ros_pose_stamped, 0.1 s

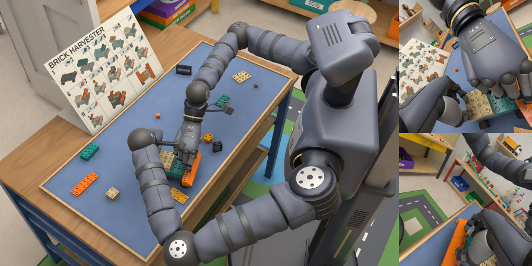R 409 45 830, 1 11 -99, 1 99 11, 27, tips 15 18 124, 15 77 126, 6 43 74, -10 40 66, -21 39 60. L 521 51 837, 1 0 -100, -18 98 0, 7, tips 13 -31 124, 16 -63 125, 7 -44 74, -10 -41 66, -21 -39 59. Base. Camera 191 772 1859, 17 -63 -76, -97 -25 0
right_pose: {position: {x: 0.4088, y: 0.0452, z: 0.8301}, orientation: {x: 0.003, y: 0.998, z: 0.055, w: 0.004}}
right_gripper: {position: 0.0268}
right_thumb: {thumb_x: 0.0152, thumb_y: 0.0182, thumb_z: 0.1238}
right_index: {index_x: 0.0153, index_y: 0.0766, index_z: 0.1255}
right_middle: {middle_x: 0.0065, middle_y: 0.0435, middle_z: 0.0743}
right_ring: {ring_x: -0.0099, ring_y: 0.0403, ring_z: 0.0661}
right_little: {little_x: -0.0208, little_y: 0.0391, little_z: 0.0595}
left_pose: {position: {x: 0.5208, y: 0.0505, z: 0.8374}, orientation: {x: -0.091, y: 0.996, z: 0.001, w: 0.007}}
left_gripper: {position: 0.0071}
left_thumb: {thumb_x: 0.0127, thumb_y: -0.0312, thumb_z: 0.1245}
left_index: {index_x: 0.0156, index_y: -0.0628, index_z: 0.1250}
left_middle: {middle_x: 0.0066, middle_y: -0.0437, middle_z: 0.0737}
left_ring: {ring_x: -0.0097, ring_y: -0.0407, ring_z: 0.0660}
left_little: {little_x: -0.0210, little_y: -0.0393, little_z: 0.0594}
base: {forward: 0.0000, left: 0.0000, turn_left: 0.000}

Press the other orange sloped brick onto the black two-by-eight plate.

right_pose: {position: {x: 0.4090, y: 0.0447, z: 0.8117}, orientation: {x: 0.002, y: 0.998, z: 0.059, w: -0.002}}
right_gripper: {position: 0.0297}
right_thumb: {thumb_x: 0.0150, thumb_y: 0.0157, thumb_z: 0.1248}
right_index: {index_x: 0.0153, index_y: 0.0770, index_z: 0.1255}
right_middle: {middle_x: 0.0065, middle_y: 0.0442, middle_z: 0.0744}
right_ring: {ring_x: -0.0100, ring_y: 0.0403, ring_z: 0.0666}
right_little: {little_x: -0.0208, little_y: 0.0392, little_z: 0.0588}
left_pose: {position: {x: 0.5216, y: 0.0516, z: 0.8314}, orientation: {x: -0.091, y: 0.996, z: 0.000, w: 0.002}}
left_gripper: {position: 0.0093}
left_thumb: {thumb_x: 0.0154, thumb_y: -0.0290, thumb_z: 0.1253}
left_index: {index_x: 0.0154, index_y: -0.0630, index_z: 0.1255}
left_middle: {middle_x: 0.0066, middle_y: -0.0436, middle_z: 0.0735}
left_ring: {ring_x: -0.0097, ring_y: -0.0407, ring_z: 0.0661}
left_little: {little_x: -0.0207, little_y: -0.0394, little_z: 0.0595}
